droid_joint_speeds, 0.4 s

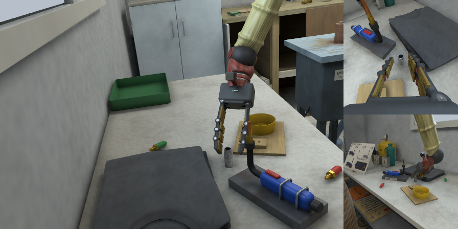R joints 33 30 52 71 80 47 37, 664 -177 832, 57 49 -66, 65 -76 -1, 46. Torso joints 250. Camera 1091 444 1264, -37 -84 -40, -89 45 -12

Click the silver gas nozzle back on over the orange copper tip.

[-0.05, 0.09, 0.01, -0.07, 0.06, -0.03, -0.02, 0.65, 0.000]
